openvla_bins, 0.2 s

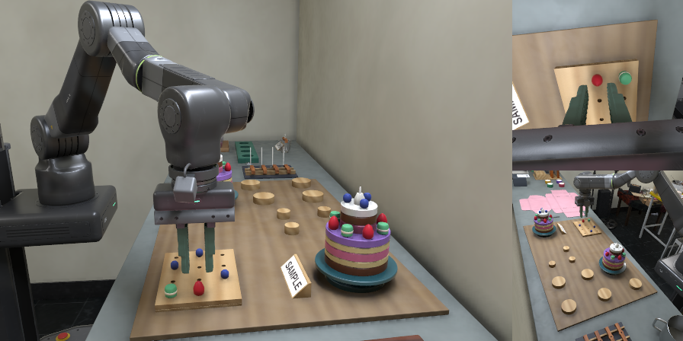R -88 139 592, 0 97 26, -99 3 -12, 24. Base. Camera 357, 0 -97 -25

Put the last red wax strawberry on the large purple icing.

128 128 127 128 127 126 55 128 128 128
